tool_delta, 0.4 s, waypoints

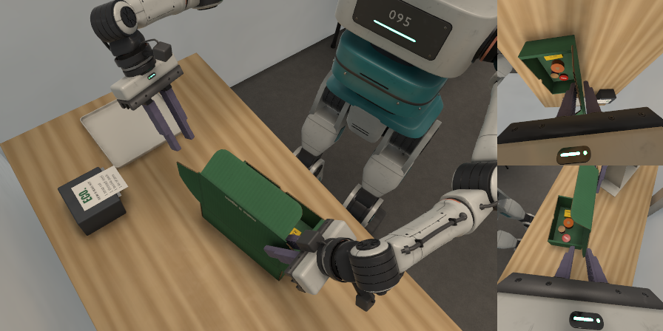R -113 681 492, 39 86 -34, -63 -2 -77, 28. L 86 763 291, -46 79 41, -64 2 -77, 18. Base. Camera 947, 3 85 53, 100 -4 0

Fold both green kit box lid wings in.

R487526544504494503492 L522499479500510499500 B500500500
